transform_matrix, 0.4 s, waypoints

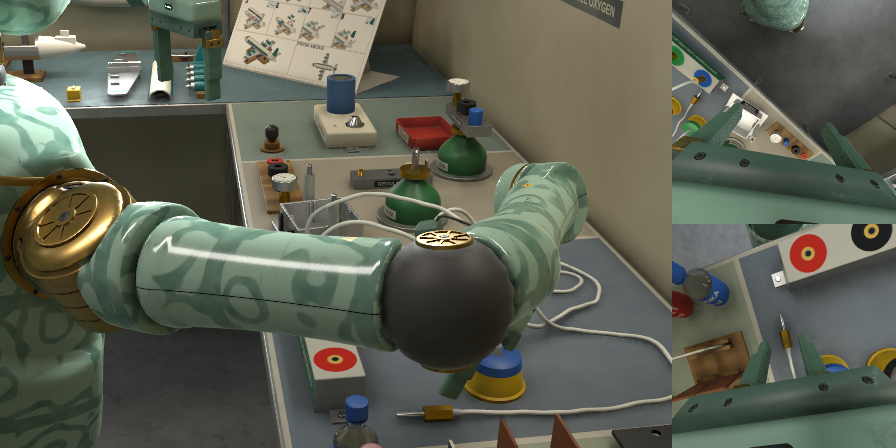R 415 -376 61, -30 23 -93, 60 80 0, 39. L 459 165 248, 0 0 -100, 0 100 0, 110. Base. Camera -196 -869 590, 61 67 -42, 74 -67 2
right matrix: -0.741 0.599 -0.305 0.415 0.555 0.801 0.225 -0.376 0.379 -0.002 -0.925 0.061; gripper: 0.039
left matrix: -1.000 -0.001 -0.001 0.459 -0.001 1.000 0.000 0.165 0.001 0.000 -1.000 0.248; gripper: 0.110
base: 0.000 0.000 0.000

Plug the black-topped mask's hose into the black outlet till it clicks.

right matrix: -0.740 0.598 -0.307 0.415 0.552 0.801 0.231 -0.377 0.385 0.002 -0.923 0.016
